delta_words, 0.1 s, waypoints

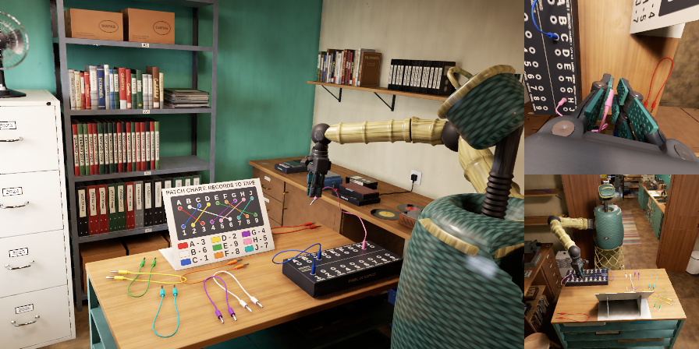R 233 504 1637, -5 100 -1, -32 -1 95, 12. Camera 1575, 1 26 97, 100 -5 0

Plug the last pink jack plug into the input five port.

R right 35 down 3 near 68 tipaway 2 ccw 17 tipright 5 close 12
